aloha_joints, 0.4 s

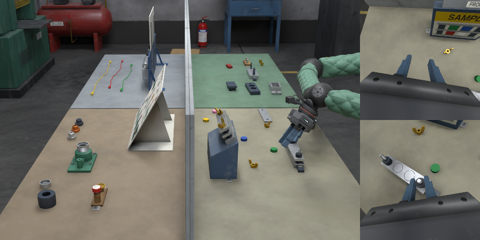R joints 79 14 -85 100 -130 59 43, 782 268 938, 46 52 -72, 75 -66 0, 22. L joints 87 69 -82 105 -122 73 37, 857 520 1037, 58 20 -79, 3 -97 -23, 44. Torso joints 624. Camera 1111 2035 1730, 7 -92 -38, -100 -7 -1
[1.517, 1.201, -1.433, 1.827, -2.130, 1.282, 0.641, 0.40, 1.371, 0.245, -1.488, 1.738, -2.266, 1.030, 0.758, 0.20, 0.624]

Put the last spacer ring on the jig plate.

[1.517, 1.200, -1.433, 1.826, -2.129, 1.282, 0.641, 0.40, 1.371, 0.246, -1.488, 1.739, -2.266, 1.031, 0.759, 0.40, 0.624]
